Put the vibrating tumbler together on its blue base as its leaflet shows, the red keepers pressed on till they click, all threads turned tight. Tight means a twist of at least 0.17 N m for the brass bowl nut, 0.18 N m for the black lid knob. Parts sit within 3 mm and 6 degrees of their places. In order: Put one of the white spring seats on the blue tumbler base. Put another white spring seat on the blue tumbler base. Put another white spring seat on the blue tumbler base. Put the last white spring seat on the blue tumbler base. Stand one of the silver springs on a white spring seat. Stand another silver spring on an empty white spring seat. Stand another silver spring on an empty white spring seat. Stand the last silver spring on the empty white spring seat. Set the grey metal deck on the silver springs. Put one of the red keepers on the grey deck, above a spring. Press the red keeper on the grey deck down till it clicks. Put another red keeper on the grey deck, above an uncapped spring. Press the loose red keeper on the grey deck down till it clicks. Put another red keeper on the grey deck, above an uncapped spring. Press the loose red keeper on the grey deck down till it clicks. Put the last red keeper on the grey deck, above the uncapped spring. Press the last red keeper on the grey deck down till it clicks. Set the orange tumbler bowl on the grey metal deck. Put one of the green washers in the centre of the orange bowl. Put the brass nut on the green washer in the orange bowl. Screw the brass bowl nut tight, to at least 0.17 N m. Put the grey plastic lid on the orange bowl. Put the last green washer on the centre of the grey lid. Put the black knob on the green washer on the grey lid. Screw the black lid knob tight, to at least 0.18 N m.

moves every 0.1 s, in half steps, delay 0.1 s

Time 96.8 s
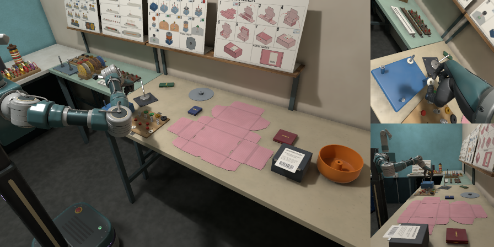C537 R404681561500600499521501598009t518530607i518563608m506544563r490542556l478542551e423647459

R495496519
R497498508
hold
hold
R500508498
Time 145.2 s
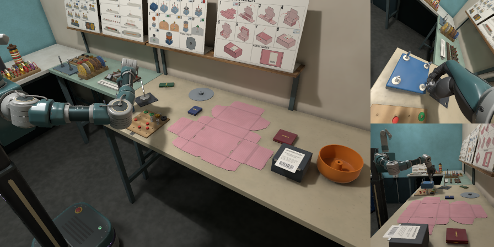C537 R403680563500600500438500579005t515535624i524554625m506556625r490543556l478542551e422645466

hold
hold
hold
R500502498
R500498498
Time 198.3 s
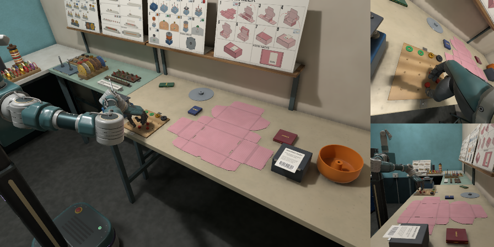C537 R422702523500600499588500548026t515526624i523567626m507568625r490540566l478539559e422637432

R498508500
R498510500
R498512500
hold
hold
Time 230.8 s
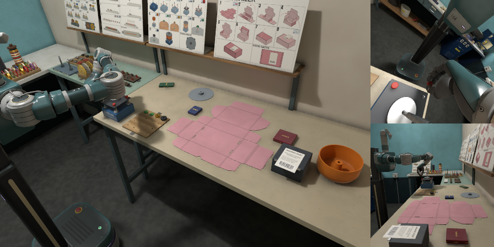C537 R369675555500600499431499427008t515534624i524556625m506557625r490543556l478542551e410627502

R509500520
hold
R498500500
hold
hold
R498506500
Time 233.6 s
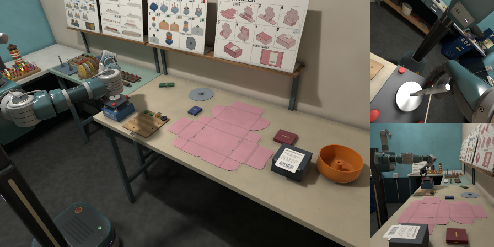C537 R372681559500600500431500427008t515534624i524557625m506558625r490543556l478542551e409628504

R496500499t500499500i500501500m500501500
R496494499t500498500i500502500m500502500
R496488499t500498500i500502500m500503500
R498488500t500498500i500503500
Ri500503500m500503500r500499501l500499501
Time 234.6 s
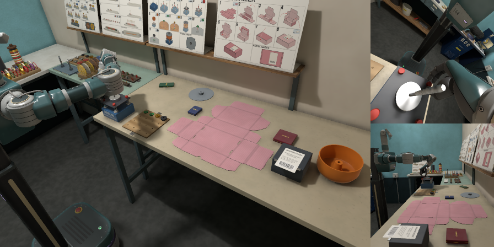C537 R372680559500600500431500427012t515533624i524559625m506560625r490540565l479539558e409628503

Rt500504500i500495500m500495500
Rt500504500i500495500m500495500
R496504499t500499500i500495500m500500499
R496508499t501507498i499497499m500496498
R498510500t501509497r500500498l500500499
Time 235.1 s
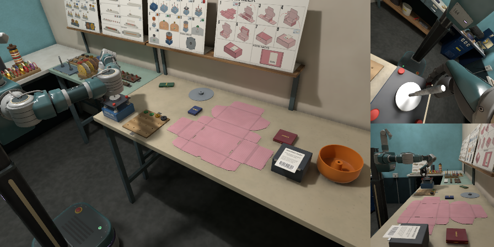C537 R372680559500600500431500427006t515534625i524554626m506557625r490540566l479539559e409628504

R498512500m500497499l500500498
R498514500r500500497
R498516500t500508498
hold
hold
hold
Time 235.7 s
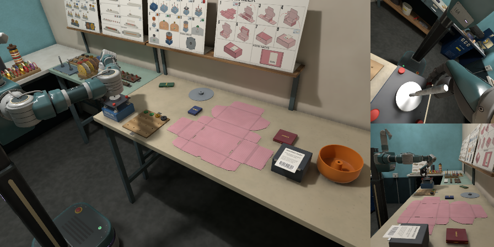C537 R372681559500600500431500427006t515535624i524556626m506557625r490540563l478539557e409628504

R498508500t500504499i500498499m500498499
R498506500t500501500i500499500m500499500e500492500
R496504499t500499500i500501500m500501500e500492500
R496502497t500498500i500502500m500502500e500502500
Rt500497500i500503500m500503500e500506500
Rt500497500i500504500m500503500
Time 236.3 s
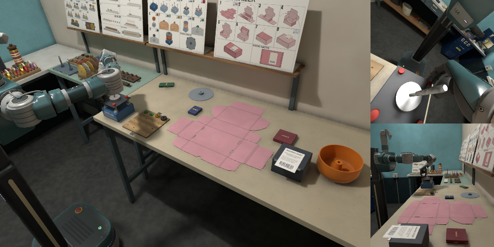C537 R372681559500600500431500427010t515533625i524557626m506559625r490540563l478539557e409628503

R496504499t500496500i499504500m500504500
R498502500
R498506500t500500499i500503500r500500501l500500501
R498506500t500501500r500500502
R496504499l500500502
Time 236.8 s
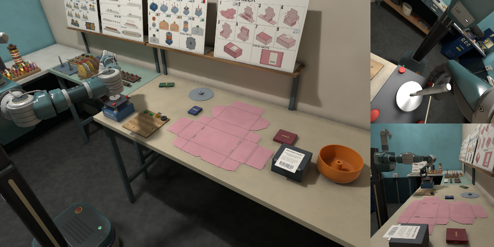C537 R372682559500600500431499427017t515530624i523562626m506563625r490540564l478539558e409628504

Rr500500502
Rt500501500
hold
Rt500504500i500497500m500498501l501500500
Rt500505500i500494500m500496500
Rt500505500m500495500
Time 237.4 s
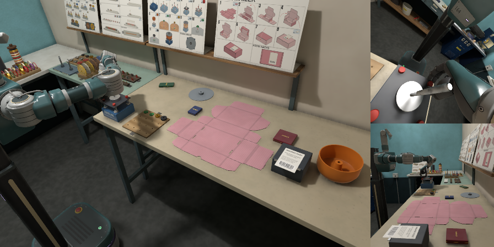C537 R372682559500600500431500427014t515532625i524560626m506561626r490540566l479539559e409628504

Ri500494500m500494500
Rt500501500m500498500
Rt500508497i499496498m500498498
Rt501515495i499494497m500496497r500500497l500500498
R498498500t502520492i498493496m499493496
R498494500t502518494l501500497
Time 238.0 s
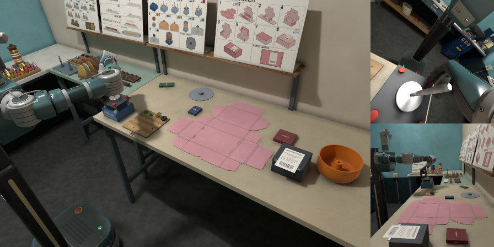C537 R372682559500600500431500427008t515534624i524556625m507558625r490540564l479539558e409628504

R496492497i498492497r500500497
Rl501501497
Rr500500497
hold
Rt501513496i499494498m500495498r500500498l500500499
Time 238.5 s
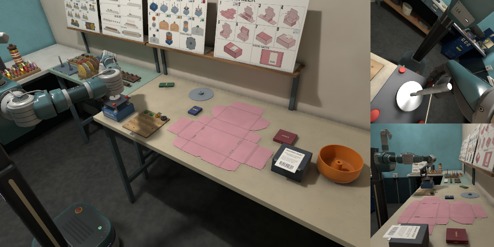C537 R372682559500600500431500427007t515535624i524556625m506558625r491540560l479540554e409628503

Rt500505499i500498499m500498499r500500501
Rt500499500i500501500m500501500l500500501
Rt500499500i500502500m500502500
R498494500t500499499i500503500m500502500
R498488500t500499499i500503500m500503500
R498476500t500495499i500507500m500506500r500500501l500500501
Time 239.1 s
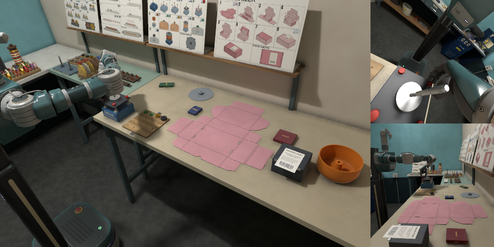C537 R372680559500600500431500427013t515532624i524559625m506560625r491540561l479540555e409628503

R496458499t500490500i500512500m500511500r500500502l500500502
R496442499t500488500i500513500m500512500
R496422499i500510500r499500502l500500502e495452505
R496410499m501504500r499500502l500500502e494430501
R500398498500510498500e497428492
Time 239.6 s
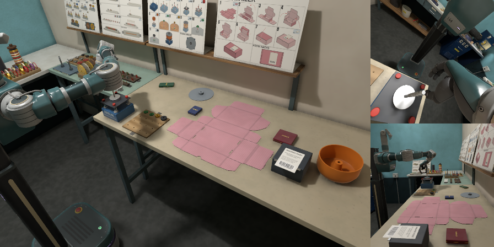C537 R372664559500600500431500427039t515520624i524574625m506574625r490540564l479540558e408617503

R507396493500524500500r500500502e505442481
R534414477500538500500l500499501e523460455
R562438461500548500500e539476429
R582468449500556500500e548492408
R589488446500562500500e547504398
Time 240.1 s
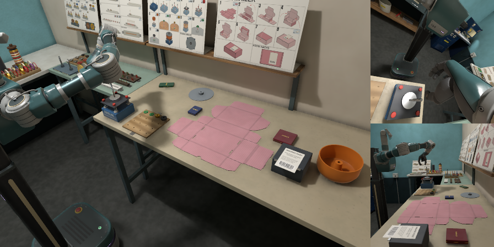C537 R384645553500600500410500456040t515519624i524574625m507574625r490540566l478539559e416607489

R589498446500568500500e542510391
R589498446500572500500e535516386
R591498445500574500500
R593500445500578500500
R591498447500580500500
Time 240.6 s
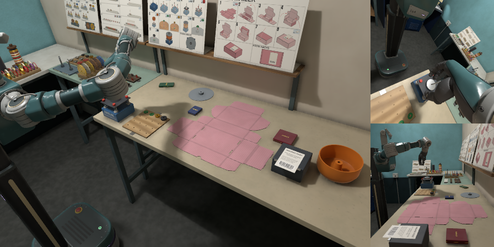C537 R409644539500600499402500520040t515519624i524574625m507574625r490540566l478539559e424611459

R591498447502582500500
R591498445502584500500e493510394
R591498445500586500500
R591498445500586498500
R591498447500586498500
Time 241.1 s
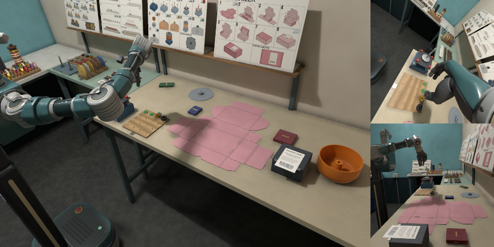C537 R433644524500600499443500582040t515519624i524574625m507574625r490540566l478539559e422615433

R591498447500586500500
R591498447500584500500
R591498445500582498500
R591498445500580498500
R591498447500576498500
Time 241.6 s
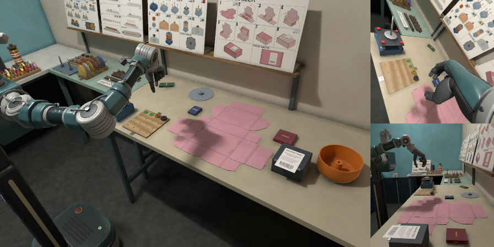C537 R458644510500600500515500599040t515519624i524574625m507574625r490540566l478539559e418618418

R591498447500574500500
R591498447500570500500e495498491
R593498447498564498500e498490500
R593496447498558498500
R591496447498552500500
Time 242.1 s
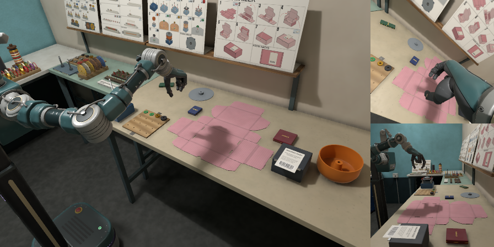C537 R483644496500600500569500573040t515519624i524574625m507574625r490540566l478539559e417618416

R589498446498542500500
R586498448498530498500
R577498455498516498500
R564498463
R548498473
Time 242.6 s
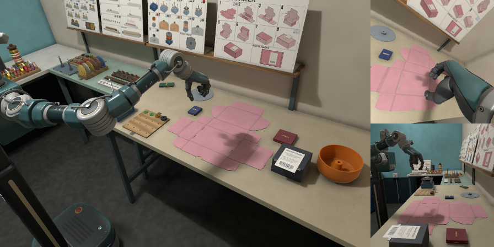C537 R505644483499600500584501554040t515519624i524574625m507574625r490540566l478539559e420616424

R535498481500500498500
R518498488
hold
hold
hold
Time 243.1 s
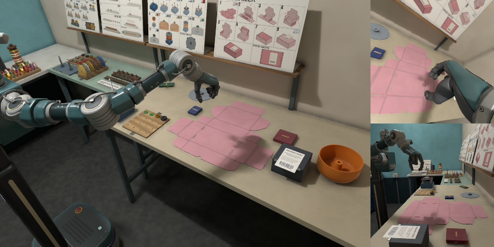C537 R511644481500600500584500554040t515519624i524574625m507574625r490540566l478539559e421615427

hold
hold
R494496499
hold
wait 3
B501498500
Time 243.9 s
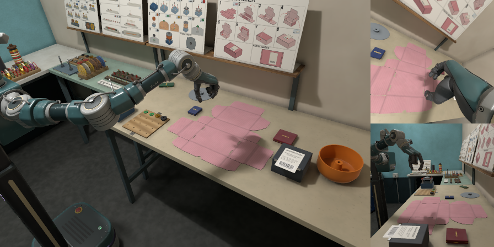C537 R510644481500600500584500554040t515519624i524574625m507574625r490540566l478539559e421615427

B502494500
B502490500
B503486500
B504482500
B506478500
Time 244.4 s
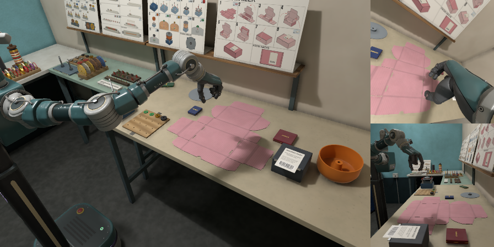C537 R515644478500600500584500554040t515519624i524574625m507574625r490540566l478539559e426615425

B507474500
B508471500
B508468500
B509465499
B509461499
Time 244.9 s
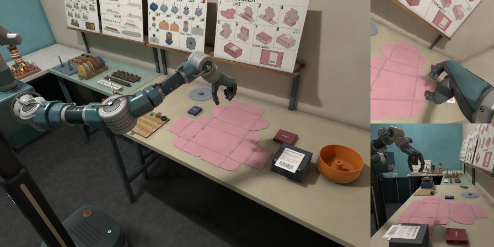C537 R530644472500600500584500554040t515519624i524574625m507574625r490540566l478539559e441615418

B510459500
B511457500
B512455500
B512452500
B513451500
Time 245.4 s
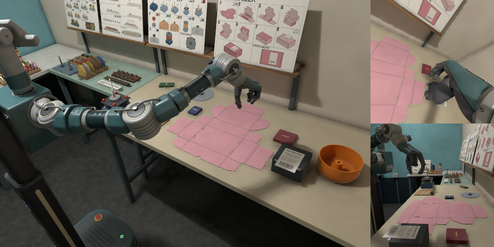C537 R552644463500600500584500554040t515519624i524574625m507574625r490540566l478539559e462615409

B513450499
B513450499
B513449500
B513449500
B513449500
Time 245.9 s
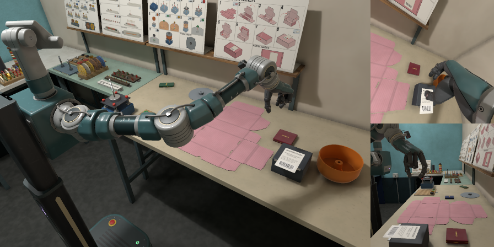C537 R577644452500600500584500554040t515519624i524574625m507574625r490540566l478539559e487615398

B512450500
B512451500
B512452499
B512453499
B511455500
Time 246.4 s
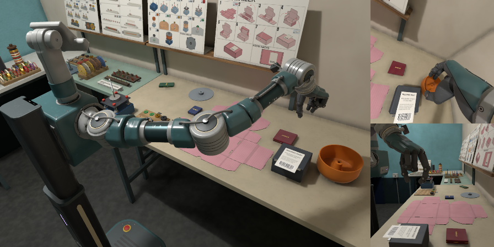C537 R601644441500600500584500554040t515519624i524574625m507574625r490540566l478539559e511615387

B511457500
B510460500
B510463500
B509466500
B508469500
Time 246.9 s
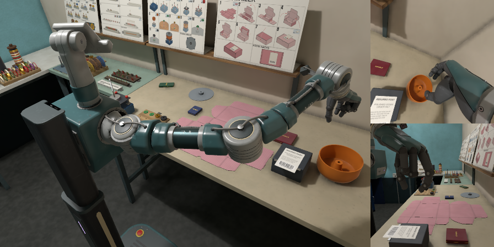C537 R621644433500600500584500554040t515519624i524574625m507574625r490540566l478539559e531615379

B507472500
B506476500
B505479499
B504483499
B503487500
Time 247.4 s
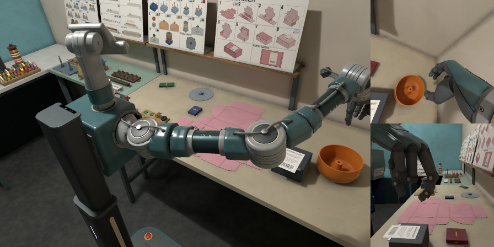C537 R632644427500600500584500554040t515519624i524574625m507574625r490540566l478539559e542615374

B502492500
hold
hold
hold
hold
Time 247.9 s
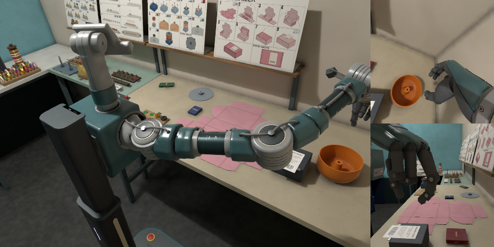C537 R634643427500600500584500554040t515519624i524574625m507574625r490540566l478539559e544615373

hold
R496520501
R495542503
R495566505500498500500
R495580509500496500500
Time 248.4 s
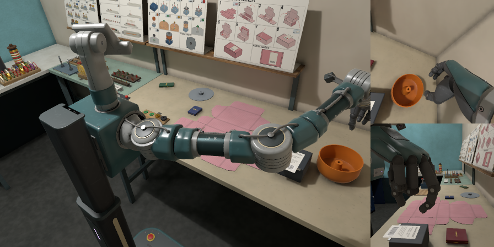C537 R634652427500600500584500554040t515519624i524574625m507574625r490540566l478539559e544617372

R495594509500494500500
R493600509500492500500
R493594509500492500500
R495582509
R495562507
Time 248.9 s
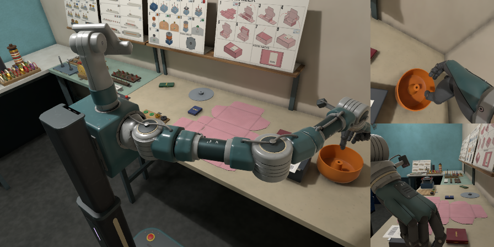C537 R633676429500600499581501559040t515519624i524574625m507574625r490540566l478539559e544624371

R495544505
R496522501e503502507
R496506499e501498504
Re502500502
hold
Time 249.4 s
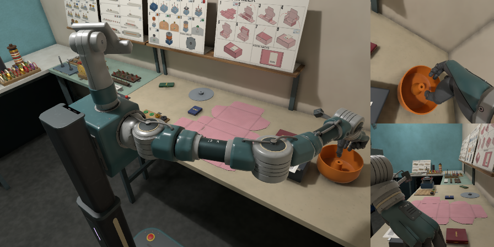C537 R633683430500600499581501559040t515519624i524574625m507574625r490540566l478539559e544625371

R496498499500498500500
hold
R496498501
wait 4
R496496501
hold
hold
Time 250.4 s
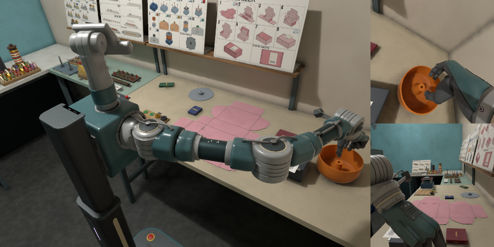C537 R633682430500600499580501560040t515519624i524574625m507574625r490540566l478539559e545625372

hold
R494518499
R492536499
R492548497
R494548499
R496540499
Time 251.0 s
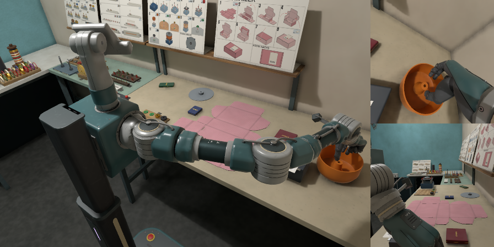C537 R633690430500600499580501560040t515519624i524574625m507574625r490540566l478539559e545628372

R496530499
R496522499
R496518501
R496508501
hold
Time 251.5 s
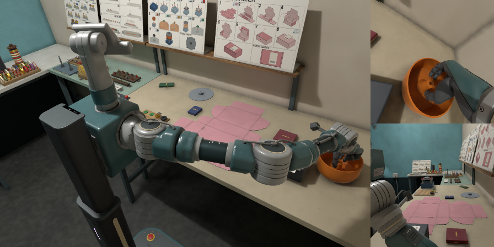C537 R633698430500600499580501560040t515519624i524574625m507574625r490540566l478539559e545629373

R496498499
hold
Rt500502500i500498500m500498500
Rt500504500i500496500m500496500
Rm500496500
Rt500504500i500496500m500496500
Ri500496500m500496500
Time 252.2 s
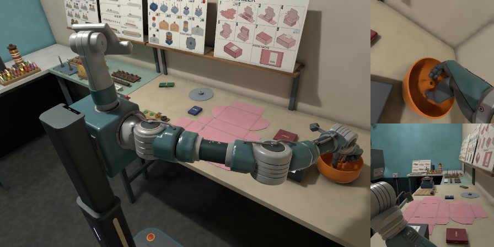C537 R633698430500600499580501560033t515522624i524571625m507570625r490540566l478539559e545630374

Rt500503500i500496500m500496500
Rt500503500i500496500m500496500
Rt500503500i500496500m500496500
Rt500503500i500496500m500501500
Rt500503500i500496500m500501500
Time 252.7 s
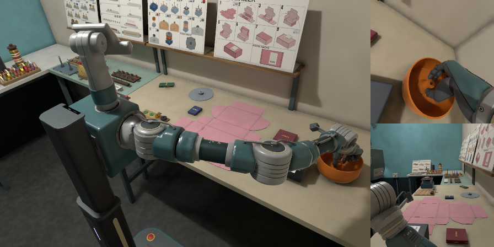C537 R633698430500600499580501560024t515526624i524565625m507565625r490540566l478539559e545630374

Rt500499500i499496500
Rt500502500i499499500m500498500
Rt501508498i499497499m500495499r500501498l501500498
Rt501512497i499497498m499494498r500500497
R496496499i499496498l501501497
R496488499t501511497i499495498m499495498r500500497
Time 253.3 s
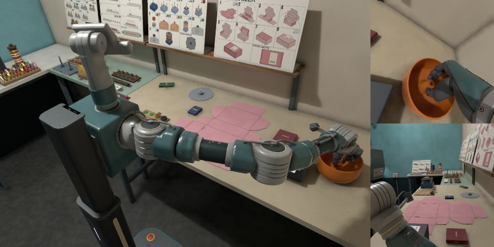C537 R633698430500600499580501560021t515528624i524563625m506564625r490540564l479539558e545630373

R496476499t501512497r500500497l501500498
R496466499t501512497i499494499m500494498l500500498
R494462501t501511497r500500497l500500498e500484498
R494452501t501513497i499493499m500493498l500500498
R496442501t501515496i499492498m500492497r500501497l500501498
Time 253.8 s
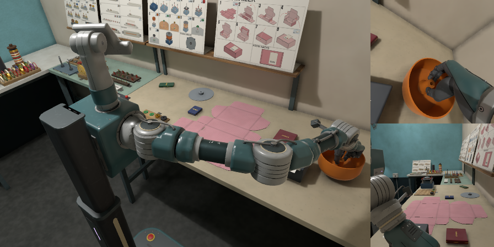C537 R633692430500600499580501560020t515529624i523563625m506564625r490540560l479540554e545626372

R494430499t501517495i499491497m500491496l500501498
R490422503t501518495r500501498l500501498
R473416516t501519494i499490497m500489496
R455416532500498500500r500501499l500501499
R434432547500496500500
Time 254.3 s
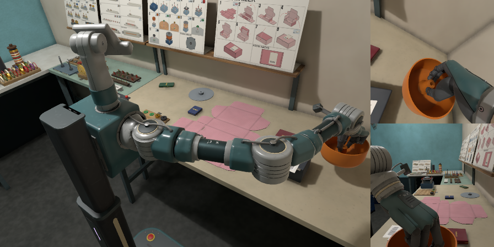C537 R630673432500600500580500560019t515529624i524562625m506564625r490541557l478541552e543623368

R421450559500496500500
R414464564500494500500r499501499
R411466566500494500500
R411468566500494500500e500490502
R411466566500494500500e503486508
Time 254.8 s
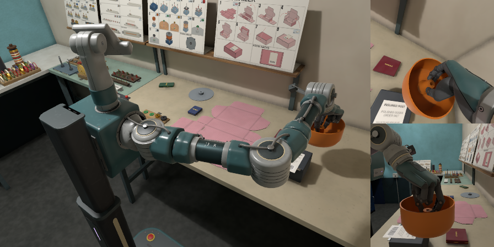C537 R610662448501600500578500563019t515529624i524561625m506564625r490542556l478542551e542621365

R411466566500494502500
R411468566500494502500
R413468566500494502500
R411468566500494500500
R412468564500494500500
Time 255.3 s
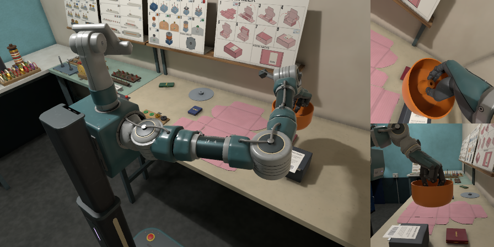C537 R587654465500600500574500567019t515529624i524561625m506564625r490542556l478542551e544618371

R412466564500494500500e510476540
R411466566500494500500e511474548
R411466566500494500500e510472554
R411468566500494502500e509474560
R413466566500494502500e507472562
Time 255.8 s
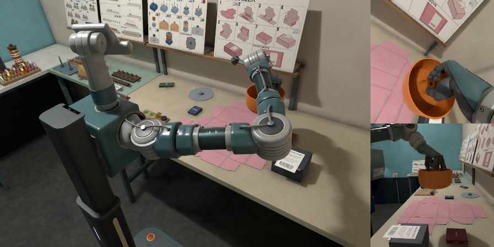C537 R565646482500600500571500571019t515529624i524561625m506564625r490542556l478542551e547611384

R414468564500494500500e503468565
R414468564
R419470559500496500500
R425470556
R437476545
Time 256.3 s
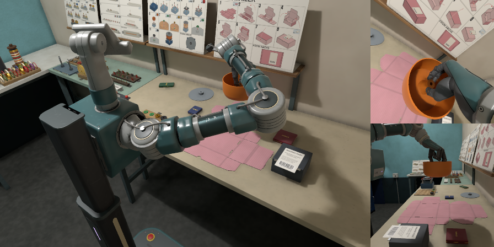C537 R544638499500600499568500574019t515529624i524561625m506564625r490542556l478542551e546603402

R446478539
R457484530
R466486523
R480492511
hold
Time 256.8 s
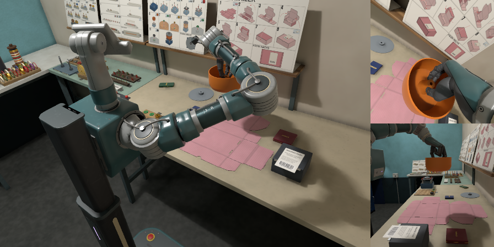C537 R533634507500600499568501574019t515529624i524561625m506564625r490542556l478542551e544600412

R496498499
hold
hold
hold
hold
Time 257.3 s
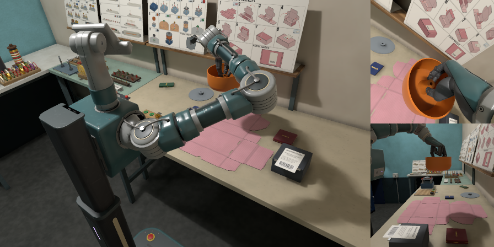C537 R532634507500600500568500574019t515529624i524561625m506564625r490542556l478542551e544600412

R496500497
hold
R498498500
Re498494498
hold
B500502500
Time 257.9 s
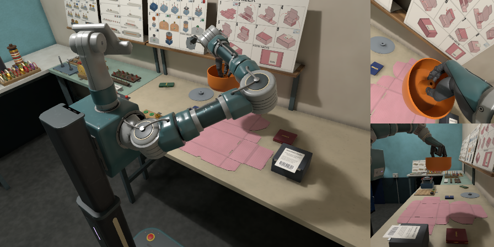C537 R532634507500600500568500574019t515529624i524561625m506564625r490542556l478542551e544599412

B498507500
B496515500
B494524500
B492532500
B490540500
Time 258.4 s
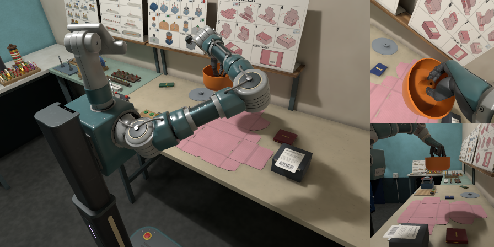C537 R524634511500600500568500574019t515529624i524561625m506564625r490542556l478542551e536599416

R496498499 B489546500
B488552500
B486557500
B484562501
B484566501
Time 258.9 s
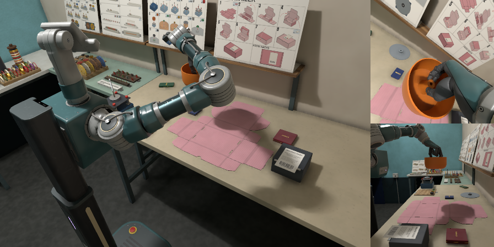C537 R498634523500600500568501574019t515529624i524561625m506564625r490542556l478542551e510599427

B483569500
B483571500
B482572500
B482572500
B483571500
